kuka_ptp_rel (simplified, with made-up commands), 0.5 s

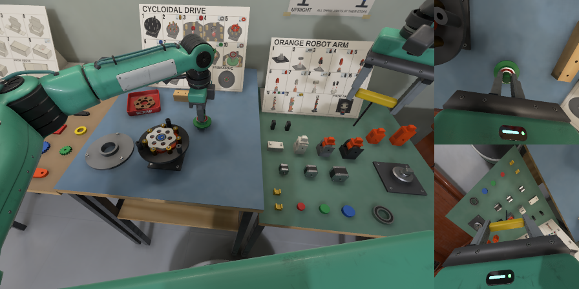R joints 123 76 -94 123 -67 108 -87, 409 -376 237, 1 1 -100, 67 74 1, 71. L joints 88 12 -86 81 87 -93 -35, 621 -26 51, 0 0 -100, 97 -24 0, 19. Torso joints 497. Base. Camera 131 -12 484, 63 -9 -77, -14 -99 0

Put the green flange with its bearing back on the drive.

R: GRIP(61.1)
L: PTP_REL {A1 2.21, A2 -0.27, A3 1.95, A4 -0.47, A5 1.73, A6 -2.71, A7 -0.12}
L: GRIP(0.0)
